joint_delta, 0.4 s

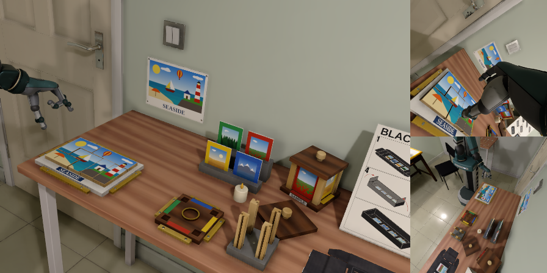R joints -72 8 144 -24 -22, 192 424 164, 30 21 -93, -1 98 21, 57, tips 15 -2 124, 15 95 126, 6 44 74. Torso joints 618. Base. Camera 997 -215 664, -40 78 -48, 86 51 11

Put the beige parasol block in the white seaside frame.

done
